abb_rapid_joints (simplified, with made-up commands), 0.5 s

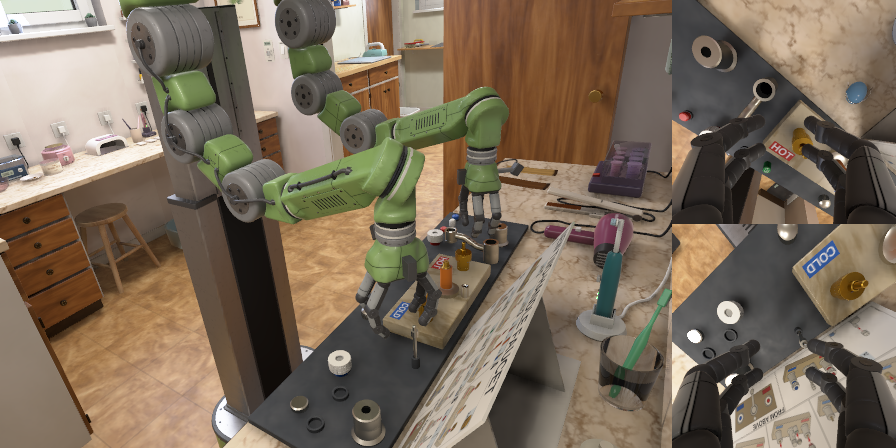R joints 4 5 39 67 122 146 65, 533 -226 134, -1 1 -100, 60 80 0, 52, tips 19 -34 147, 18 34 146, -18 34 147, -18 -34 147. L joints -6 4 42 63 127 140 -100, 537 150 129, 0 -1 -100, 62 -79 1, 43, tips 19 30 147, 18 -29 147, -18 -29 146, -18 30 147. Torso joints 789. Base. Camera 816 -739 593, -54 72 -43, 82 56 -10
T_ROB_R: MoveAbsJ [3.8,4.7,39.0,67.4,122.3,145.6,65.3], v10, fine, tool0;
T_ROB_R: g_MoveTo 52.1;
T_ROB_R: Set_thumb [18.8,-33.9,146.7];
T_ROB_R: Set_index [18.4,34.1,146.4];
T_ROB_R: Set_middle [-18.4,33.5,146.8];
T_ROB_R: Set_ring [-18.4,-33.6,146.7];
T_ROB_L: MoveAbsJ [-5.6,3.8,42.2,63.1,126.5,140.4,-100.4], v10, fine, tool0;
T_ROB_L: g_MoveTo 42.8;
T_ROB_L: Set_thumb [18.5,29.6,146.7];
T_ROB_L: Set_index [18.4,-29.2,146.5];
T_ROB_L: Set_middle [-18.4,-29.2,146.4];
T_ROB_L: Set_ring [-18.4,29.8,146.6];
Set_torso [788.8];
Set_base [0.0,0.0,0.0];

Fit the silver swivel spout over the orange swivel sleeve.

T_ROB_R: MoveAbsJ [17.3,12.7,29.7,62.3,131.2,132.9,61.0], v300, fine, tool0;
T_ROB_R: g_MoveTo 52.0;
T_ROB_R: Set_thumb [18.9,-34.2,146.7];
T_ROB_R: Set_index [18.4,34.2,146.3];
T_ROB_R: Set_middle [-18.4,33.9,146.7];
T_ROB_R: Set_ring [-18.4,-34.1,146.6];
T_ROB_L: MoveAbsJ [-0.3,9.3,29.2,67.4,131.8,132.9,-57.6], v150, fine, tool0;
T_ROB_L: g_MoveTo 42.6;
T_ROB_L: Set_thumb [18.5,29.4,146.6];
T_ROB_L: Set_index [18.4,-29.5,146.5];
T_ROB_L: Set_middle [-18.4,-29.1,146.5];
T_ROB_L: Set_ring [-18.4,29.6,146.5];
Set_base [0.1,-0.1,0.0];
